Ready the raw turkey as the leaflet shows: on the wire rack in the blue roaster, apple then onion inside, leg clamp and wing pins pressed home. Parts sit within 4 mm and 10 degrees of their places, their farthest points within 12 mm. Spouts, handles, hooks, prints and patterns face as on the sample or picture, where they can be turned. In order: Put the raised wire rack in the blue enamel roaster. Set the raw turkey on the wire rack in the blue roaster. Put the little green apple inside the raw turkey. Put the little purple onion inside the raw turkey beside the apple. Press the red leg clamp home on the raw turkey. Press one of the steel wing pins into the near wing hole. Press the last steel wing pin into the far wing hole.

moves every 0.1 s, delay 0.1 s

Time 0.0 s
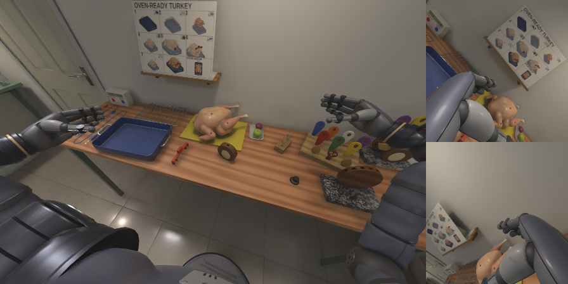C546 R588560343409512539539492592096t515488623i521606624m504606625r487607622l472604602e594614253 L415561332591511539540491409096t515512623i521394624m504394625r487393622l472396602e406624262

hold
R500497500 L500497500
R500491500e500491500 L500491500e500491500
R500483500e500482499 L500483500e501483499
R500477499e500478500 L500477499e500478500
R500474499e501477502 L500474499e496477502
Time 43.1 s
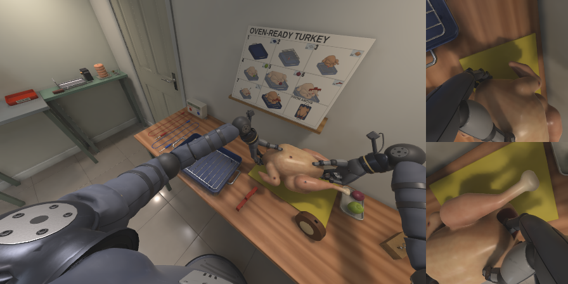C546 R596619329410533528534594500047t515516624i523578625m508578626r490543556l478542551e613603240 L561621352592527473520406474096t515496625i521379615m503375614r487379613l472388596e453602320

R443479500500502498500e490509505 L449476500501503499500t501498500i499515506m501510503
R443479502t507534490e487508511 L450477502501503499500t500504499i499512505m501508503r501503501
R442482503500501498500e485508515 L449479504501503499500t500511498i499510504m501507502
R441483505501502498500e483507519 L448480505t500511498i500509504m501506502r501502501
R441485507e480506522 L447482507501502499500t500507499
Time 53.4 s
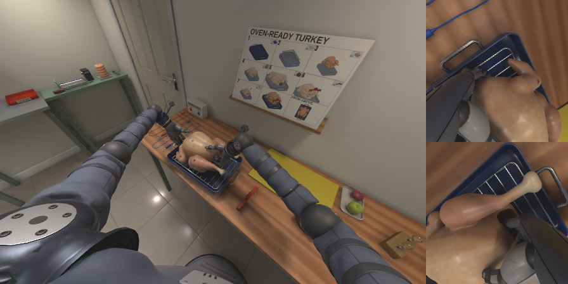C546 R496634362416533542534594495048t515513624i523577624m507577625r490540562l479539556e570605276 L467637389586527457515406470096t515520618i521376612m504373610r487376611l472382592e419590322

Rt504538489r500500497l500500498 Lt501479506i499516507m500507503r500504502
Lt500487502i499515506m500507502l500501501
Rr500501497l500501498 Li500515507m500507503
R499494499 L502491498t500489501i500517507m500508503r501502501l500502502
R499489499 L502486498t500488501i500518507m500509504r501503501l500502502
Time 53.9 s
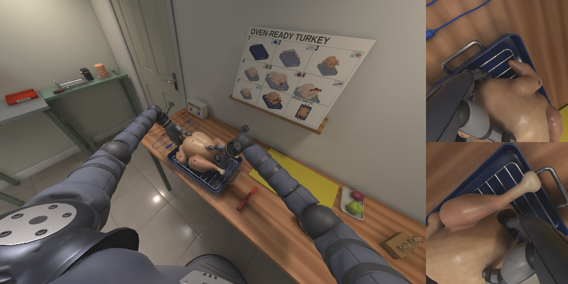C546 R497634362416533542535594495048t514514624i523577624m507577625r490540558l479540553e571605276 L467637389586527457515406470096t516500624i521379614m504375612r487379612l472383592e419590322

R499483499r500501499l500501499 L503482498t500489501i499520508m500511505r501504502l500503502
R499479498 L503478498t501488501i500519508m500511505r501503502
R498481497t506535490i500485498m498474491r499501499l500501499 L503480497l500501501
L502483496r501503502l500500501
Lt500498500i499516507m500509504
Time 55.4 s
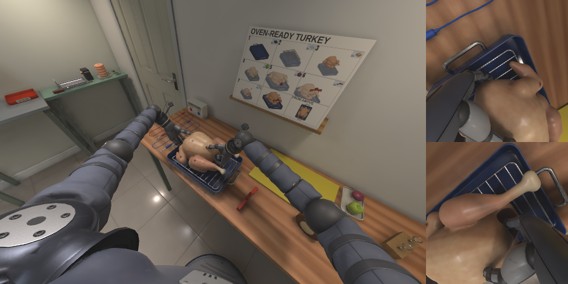C546 R497633362415535540535593492048t514515624i523578624m508578626r490542556l478541551e572601278 L466637390587525458515405473096t515503623i522382617m504378615r488381614l472387596e421589323

Lt500495501i499512505
Lt500495501i499512505m500506502
Lt500494501i499513505m500507503r500501501l500501501
Rt508532491i500488499m497479493 Lt500493500i500514505m500508503r500502501l500502501
Rt507526495i501491500m497482495 Lt500495500
Rt507521496i501493500m498484496 Lt500502500i500511505m501506503l500501501
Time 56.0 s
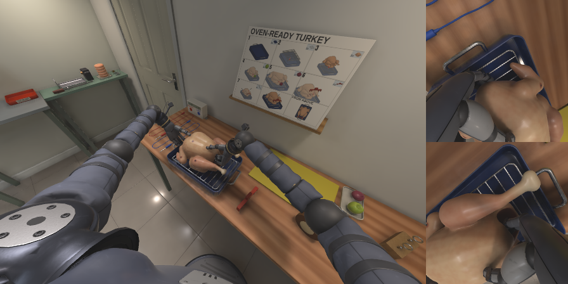C546 R497633362415535540535593492048t514515624i523578624m507579626r490542556l478541551e573601278 L466638390587525458515405473096t515496624i521384618m503380616r487383615l472390598e421589323

Rt508518497i501495500m498485496 Lt500509499i500508504m501505502r500500501
Rt508516498m498486497 Lt500515497i500505502m501503501r500499500
Rt508515498i501496500m498487497
R497496500t508514498m499488497 L502496499r500501501
Rt508513499i501497501 Lt500501500i500507503r500501501
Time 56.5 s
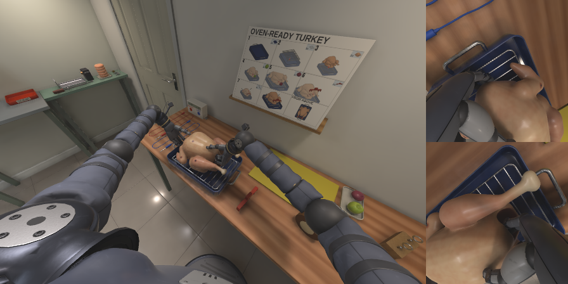C546 R497633362415535540535593492050t514514624i523580625m506579626r490542556l478541551e573601278 L466637390587525458515405473096t515510622i521383617m504379616r487382615l472390598e421589323

Lt500498501m500505502r500502501
Rt508512499 Lt500497501r500503501
Ri501495500m498489498
Lr500502501
hold
Ri501496500
hold
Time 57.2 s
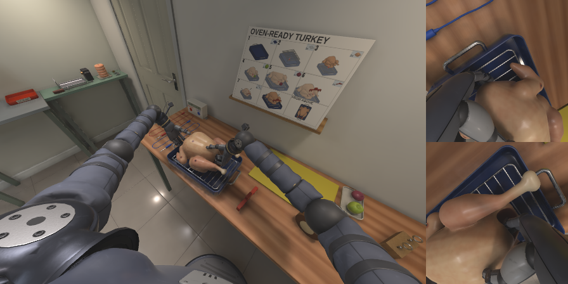C546 R497633362415535540535593492052t514513624i523581625m506579626r490542556l478541551e573601278 L466637390587526458515405473096t515508622i521384618m503380617r487383616l472390598e421589323

Lt500501499
hold
Lt500501500
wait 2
R496496502t508515498i501494500m499484496 L502496498t500496501i500509504r500502501
R495496502t508527495i500488499m499479494r500500501l500500501 L503496498t500484502i499514505m501508502r500504501
R495496502t509537491i500483498m499475492 L504496498t500482502i499516505m501509502
R495495502t509537490m498475492r500501500 L504495498t500484502i499517506m501510503l500501500
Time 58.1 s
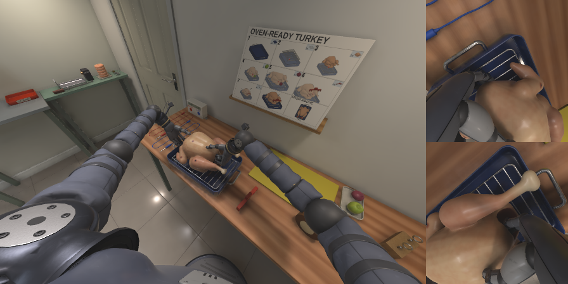C546 R497633362415535540535593492050t514514624i523579625m507579626r490542557l478542552e572601278 L466638390587526458515405473096t515501624i521384618m504380617r487384616l472390598e421590323

R495492501m498475492l500500499 L504491498t500492501
R496488500 L504487497t500499500i499513505m500508503r501502501
R496484500m498474491 L504483496t500507499i500511504m500507502
R496481499 L505481496t499511498i500509504m501506502r501501501
R496483497 L505483496
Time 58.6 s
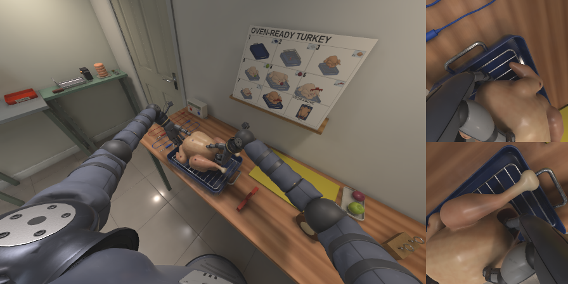C546 R497631362415535540535593492048t515515624i523579625m507579626r490543556l478542551e573600277 L466636389587526458516405474096t516499624i521381617m503378616r487382615l472391599e420589321

R497488496 L505486496t500505499r500503501
Lt501500500i500513505r500505502
Lt500497501
Lt500496501i500514506m501510503r501504502
Lt500496501i500514506
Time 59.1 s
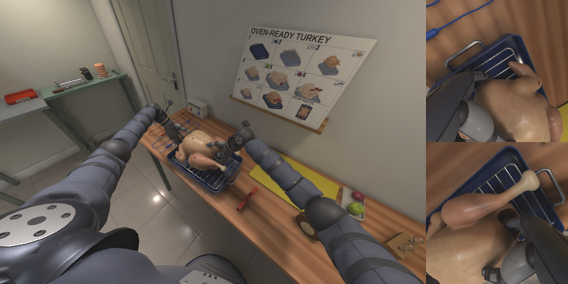C546 R497630362415535540535593492048t517515624i523579625m506578625r490543556l478542551e573600278 L466635389587526458515405474096t515505623i521380616m503376616r487380615l472391599e420589321

Lt500496500i500515506r501505502
L504489496t500496501m501511504
Rt505535490r500500499 Lt500496501i499516507
Lt500496501i499516507m501512504
Lt500495501i499517507
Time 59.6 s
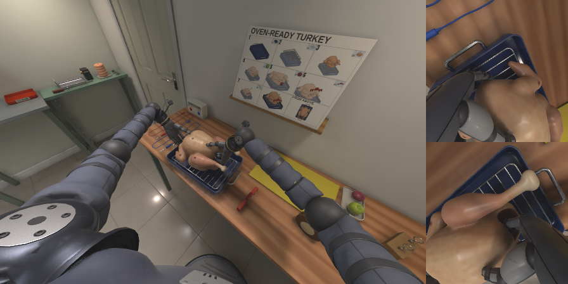C546 R497630362415535540535593492048t516515624i523579625m506578625r490543556l478542551e573600278 L466634389587526458515405474096t515499624i521380616m503376616r487381615l472391599e419589321

R496492497501499499500 L504490496t500495500
R496496497503499498500 L502493495504500498500t500495500i499517506
R495500496505498498500 L501495494506500498500
R495501495504498499500 L501495495505500499500
R496499496503499499500 L502495496504500499500r501505502
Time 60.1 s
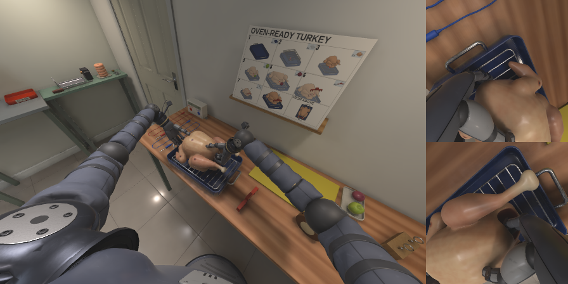C546 R496633362415534541536593496048t515516624i522579625m506578625r490543556l478542551e573602276 L465636389587527459515406470096t515497624i521381617m503377616r487381615l472391598e417591319

R498498496 L503496498
R499498496 L503497498
R499498497 L503497498t499501500i500512505m501508502r501502501
Rt504536490i501487499m499476492 Lt499507499i500508503m501504501r501500500
R499498498499499499500 Lt499512498i500504502m501502501
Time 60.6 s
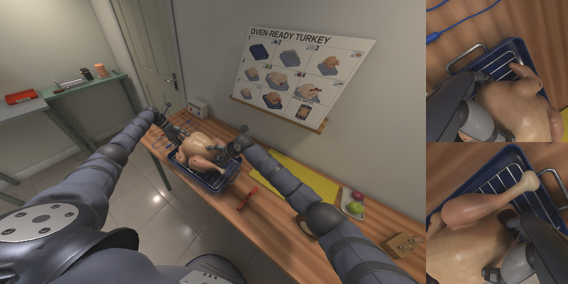C546 R496634362415533542536593498048t516515624i522578625m506577625r490543556l478541551e573603276 L465638389588527460515406468096t516499624i521384618m503380617r487384616l472391598e417592320

Lt499513497
Lt500509498i500506503m501504502r500501500
Lt500503499
Lt501499500i499508503
Lt500497501m501506502
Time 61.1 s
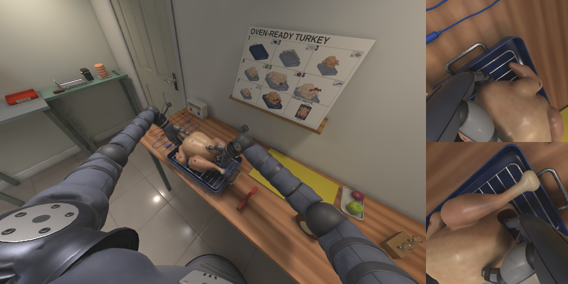C546 R496634362415533541535594498048t517515624i523578625m507577625r490543556l478542551e573603276 L465637389587528460515407468096t515511622i521383618m503379617r487383615l472391598e417592320

Rt502536490 Lt500496501i499509504
Lt500496501
Rt502532492i501489499m498480494 Lt500495501i500510504m501506502
Rt501527494i502492499m498483495 Lt500495501
Rt501522496i502495500m498485496 Lt500495501i500511504m501507502l500500501
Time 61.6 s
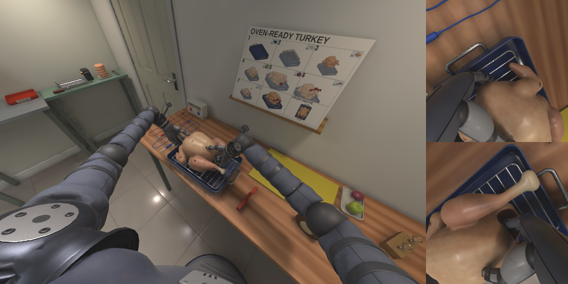C546 R496634362415533542535594498048t516514624i523578625m507577625r490543556l478541551e573603276 L465637389587528460515407468096t515505623i521384618m503380618r487383615l472391598e417592320

Rt500519497i502497500m498487497 Lt500495501i499511504m501507502
Rt500517497i502498500m498488497 Lt500498501
Rt500516497m498489497 Lt500501500i499510504
Rt500515498 L502495498t500503499i499509503m501505501
Rt500513499i501498501m498490498 Lt500504499i500508503
hold
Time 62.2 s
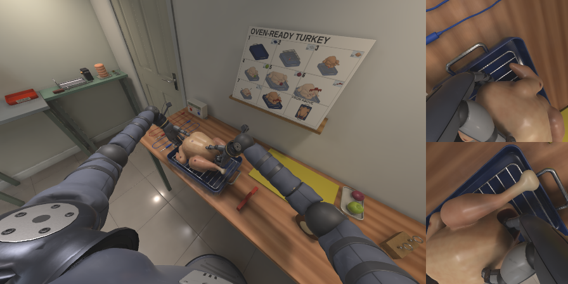C546 R497634362415533542536593498050t516513624i524579625m507578625r490543556l478541551e573603276 L465637389587528460515407468096t515503623i521384618m503380617r487384616l472391599e417592320

Rt500513499i501498500 Lt500503500
R497498498t500513499
Lt500501500
Lt500501499i499508503
Rt500512499
Lm501505502
Rm499491498
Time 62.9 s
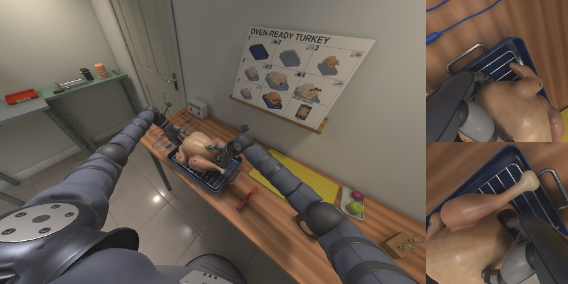C546 R496634362415533541536593498051t515513624i524580625m506578626r490543556l478542551e573603277 L465637390587528460515407468096t515508622i521384618m503380617r487384615l472391599e417592320

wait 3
R497501498t500507499i501499500m499494499 Lt500502500i500507503m501504501r500499500l500499499
Rt500501500i500499500m500499500 Lt500512497i500499499m501499498r500495497l499494495
Rt500499500i500501500m500501500 Lt500523491i500491493m501495495r501490493l499489491
Rt500498500i500503500m500503500 Lt501525486i499489490m501495494r500487490l498485485
R498500499t499497500i500505500m499504500 Li500490491m501494494r500490492l498488488
Rt499494500i500507500m499508500r500499501l500499501 Lt499508492m501494494r500495495
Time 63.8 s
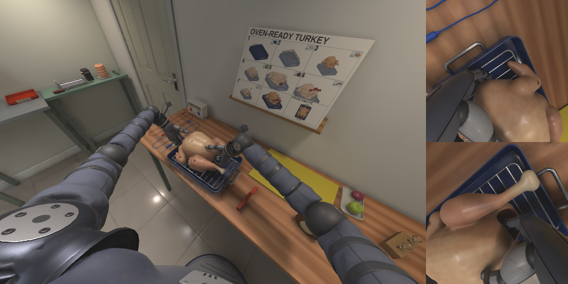C546 R496634362415533541536593498056t516510624i523582625m507580626r490543556l478542551e572603277 L465636390588527460514407467096t515532612i521374610m504374611r487372608l471381590e417592320

Rt499492500i500510500m499511500r500499502 Lt500503496
Rt500495500i500506500r500498506l501498505 Lm500498499l499498497
Rt500498500i500502500m500503499r500499504l501499504 Lm500501501
Rr500498507 Lm500501501
Rm500499500r500499505l501500506 Li500500501
